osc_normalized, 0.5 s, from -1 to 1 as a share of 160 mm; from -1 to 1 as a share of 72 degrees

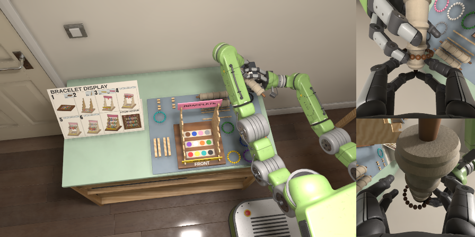R 650 220 295, 15 99 -1, 3 0 100, 89, tips 19 -53 147, 18 53 147, -18 48 148, -18 -49 147. L 699 244 311, 25 -43 -87, -43 75 -50, 30, tips 19 23 145, 18 -23 146, -18 -8 141, -18 9 142. Base. Camera -45 622 1474, 41 -6 -91, -12 -99 1

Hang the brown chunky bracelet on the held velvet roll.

[-0.007, -0.028, -0.001, 0.000, 0.000, 0.000, -0.42, 0.000, 0.000, 0.000, 0.000, 0.000, 0.000, 0.000, 0.010, -0.003, 0.000, 0.000, 0.000, 0.000, 0.000, 0.000, 0.000, 0.000, 0.000, 0.77, 0.000, 0.000, 0.000, 0.000, 0.000, 0.000, 0.000, 0.000, 0.000, 0.000, 0.000, 0.000, 0.000, 0.000, 0.000]
